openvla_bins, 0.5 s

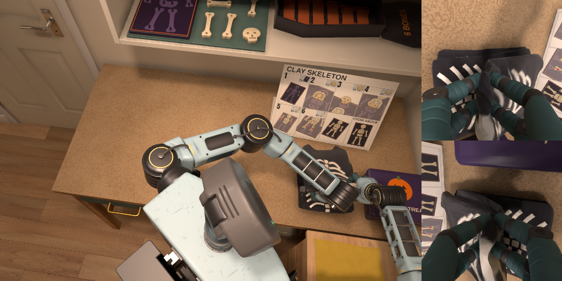R 507 163 1095, 2 1 100, -4 100 -1, 0, tips 18 -6 131, 19 10 132, -19 4 127, -19 -15 128. L 376 159 1098, 2 1 100, 4 -100 1, 1, tips 20 2 130, 19 -16 131, -19 -21 129, -19 -2 129. Base. Camera 1164, 0 -47 -88

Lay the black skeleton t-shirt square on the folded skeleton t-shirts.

125 159 141 120 128 128 0 128 128 128 128 128 128 128 128 128 128 128 128 125 158 141 120 128 127 0 128 128 128 128 128 128 128 128 128 128 128 128 128 128 128
